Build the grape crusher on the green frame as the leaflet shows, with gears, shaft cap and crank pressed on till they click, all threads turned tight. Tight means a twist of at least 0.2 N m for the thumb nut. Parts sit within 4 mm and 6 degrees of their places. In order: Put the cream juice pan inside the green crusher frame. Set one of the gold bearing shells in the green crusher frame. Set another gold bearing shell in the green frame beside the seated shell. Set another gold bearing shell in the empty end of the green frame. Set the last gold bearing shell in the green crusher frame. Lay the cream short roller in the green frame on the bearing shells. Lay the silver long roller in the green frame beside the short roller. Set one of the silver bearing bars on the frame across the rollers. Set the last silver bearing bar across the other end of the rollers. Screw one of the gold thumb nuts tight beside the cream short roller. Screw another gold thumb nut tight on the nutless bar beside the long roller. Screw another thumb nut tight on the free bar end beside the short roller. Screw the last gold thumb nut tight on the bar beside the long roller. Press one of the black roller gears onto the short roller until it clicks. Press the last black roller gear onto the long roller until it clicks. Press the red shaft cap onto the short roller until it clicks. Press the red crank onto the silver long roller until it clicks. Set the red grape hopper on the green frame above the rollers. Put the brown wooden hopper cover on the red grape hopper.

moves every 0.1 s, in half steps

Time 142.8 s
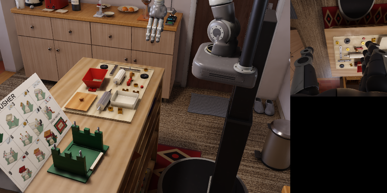C532 R522651667500600500468500405152t500408676i530590678m500590678r470590678e565522601

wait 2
R500498500
Re506508494
Re508516491
Re511518490
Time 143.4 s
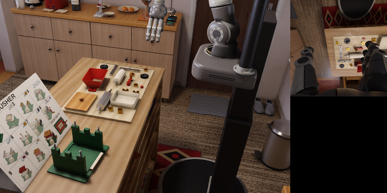C532 R522651667500600500468500405152t500408676i530590678m500590678r470590678e566524600

Re512520488
Re512524488
Re513528487
R500498500e513530487
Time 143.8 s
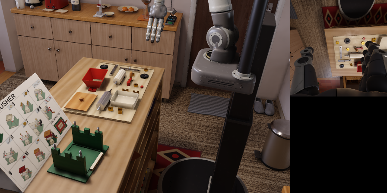C532 R522651667500600500468500405152t500408676i530590678m500590678r470590678e569529598

Re513532487
Re513532487
Re513534487
Re512536488
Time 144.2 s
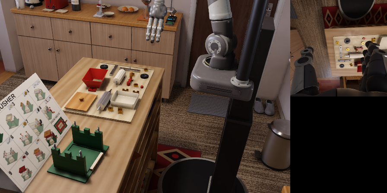C532 R522651667500600500468500405152t500408676i530590678m500590678r470590678e572536595

Re512536488
Re512536488
Re511536490
Re510536492
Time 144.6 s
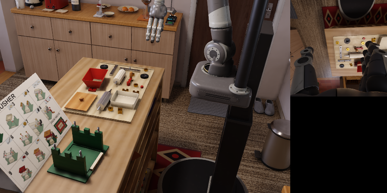C532 R522651667500600500468500405152t500408676i530590678m500590678r470590678e575544592

R500502500e509532493
R500502500e506526494
Re505522496
Re504518498
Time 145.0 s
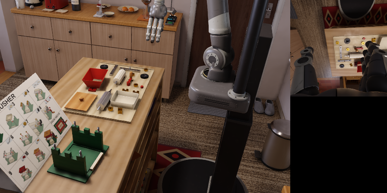C532 R522651667500600500468500405152t500408676i530590678m500590678r470590678e577550591

hold
R500502500e501508498
hold
hold
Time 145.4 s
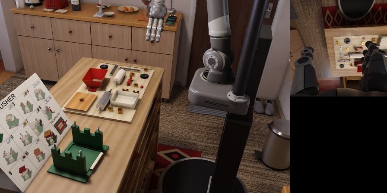C532 R522651667500600500468500405152t500408676i530590678m500590678r470590678e577552590

hold
hold
R494508483500504500500t500505500i500495500m500495500r500495500
R488516465500510500500t500512500i500488500m500488500r500488500
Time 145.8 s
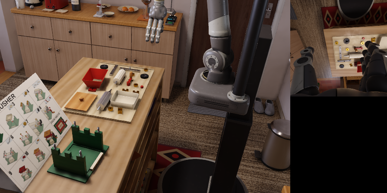C532 R522652665500600500467500406152t500409676i530589678m500589678r470589678e577552590

R486518457500512500500i500489500m500489500r500489500
R487516455500514500500t500510499i500490499m500490499r500490499
R487516455500514500500t500508499i500490499m500490499r500490499
R485514454500514500500t500507500i500489500m500489500r500489500
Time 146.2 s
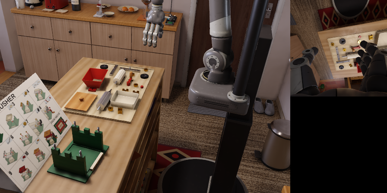C532 R519656654500600500456500410125t500424676i530571678m500571678r470571678e580551586

R483514455500516500500t500506500i500488500m500488500r500488500
R485514454500518500500t500507500i500488500m500488500r500488500
R487512455499518502500t500508500i500488500m500488500r500488500
R485512454499516502500t500508499i500488500m500488500r500488500
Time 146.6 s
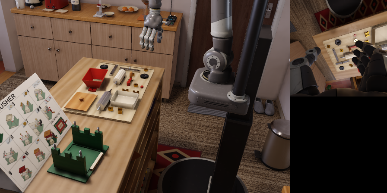C532 R515659644500600500444500417103t500431676i530557678m500557678r470557678e582550583

R485512454498518499500t500509499i500488500m500488500r500488500
R484512456498520499500t500510500i500488500m500488500r500488500
R485512454500518500500t500510500i500488500m500488500r500488500
R485510454500518500500t500511500i500488500m500488500r500488500
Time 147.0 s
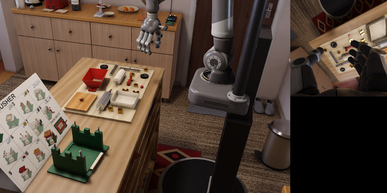C532 R512662634500600500433500426077t500442676i530543678m500543678r470543678e583550580

R485512454500520500500t500511500i500488500m500488500r500488500
R485512454499522502500t500511500i500488500m500488500r500488500
R485512454499520502500t500512500i500488500m500488500r500488500
R487512455500520500500t500512500i500488500m500488500r500488500
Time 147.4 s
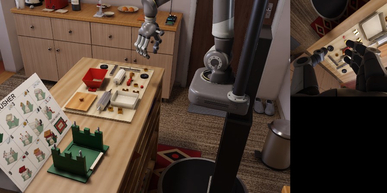C532 R509664625500600500423500437054t500453676i530530678m500530678r470530678e584550578

R485514454500522500500t500512500i500488500m500488500r500488500
R485514454500522500500t500512500i500495500m500495500r500495500
R485512454499522502500t500512500i500495500m500495500r500495500
R485514454497520501500t500513500i500496500m500496500r500496500
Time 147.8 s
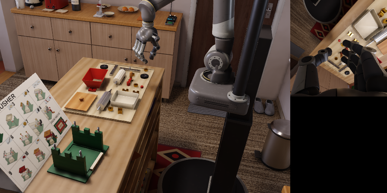C532 R506667614500600501413500451030t500467676i530520678m500520678r470520678e584550577

R486514457498520499500t500512500
R484516456500522500500t500502500i500499500m500499500r500499500
R485516454499522502500t500508497i500495498m500495498r500495498
R487516455499520502500t500504500i500499500m500499500r500499500
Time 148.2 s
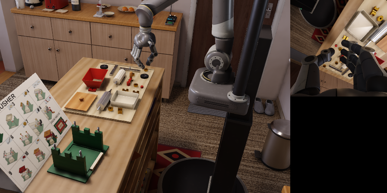C532 R503671603500600500405500468015t500477675i530515677m500515677r470515677e583550577

R486518457500520500500t500504500
R486520457500522500500t500503501i500502501m500502501r500502501
R486522457500520500500t500506498i500497499m500497499r500497499
R487522460499520502500t500514494i500493497m500493497r500493497
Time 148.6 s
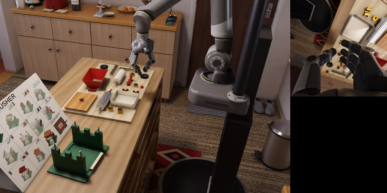C532 R500676593500600500401500484009t500482675i530515678m500515678r470515678e580550576

R487524460499520502500t500500501i500501500m500501500r500501500
R487524460500518500500
R488526461500518500500t500494503
R489530463499518502500
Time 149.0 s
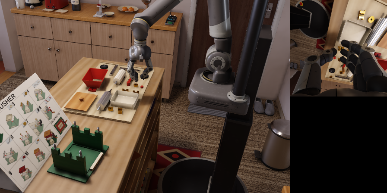C532 R497682584500600501400500499010t500482676i530516678m500516678r470516678e575551576

R490534466499516502500
R491536469498516499500
R490538471498516499500
R491540476499516502500
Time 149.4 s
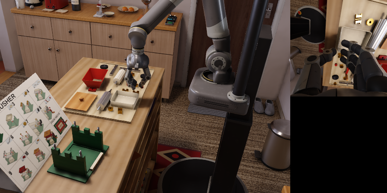C532 R495689578501600500400501510011t500482676i530516678m500516678r470516678e567553577

R495542481501514503500
R496544484499514502500
R497544489500512500500
R498538496500508500500
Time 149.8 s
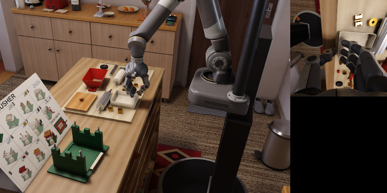C532 R494700574501600500402501521011t500482676i530516678m500516678r470516678e559556577

R501522498499504502500
hold
R500498500
R500498500500500500500
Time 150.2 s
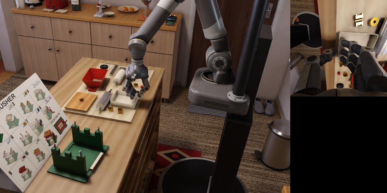C532 R494701574500600500403500522011t500482676i530516678m500516678r470516678e557556577

R499502502
R499518502
R499534502
R499540502
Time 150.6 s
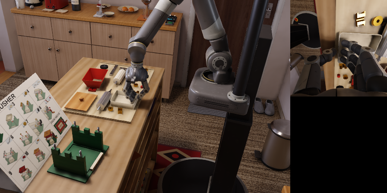C532 R494705574500600500403500522011t500482676i530516678m500516678r470516678e554558577

R500534500
R501518498
R500506500
hold
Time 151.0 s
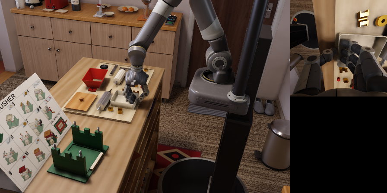C532 R494710574500600500403500522011t500482676i530516678m500516678r470516678e550560577

hold
R500498500t500504500i500496500m500496500r500496500
Rt500505500
Ri500495500m500495500r500495500
Rt500505500i500495500m500495500r500495500
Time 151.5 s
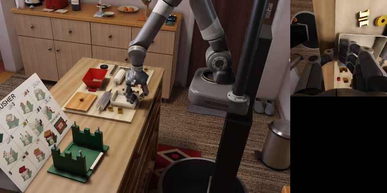C532 R494710574500600500403500522004t500485676i530513678m500513678r470513678e550560577

Rt500505500i500495500m500495500r500495500
Rt500500501i500495500m500495500r500495500
Rt500507496i500497498m500497498r500497498
Rt500515492i500494496m500494496r500494496
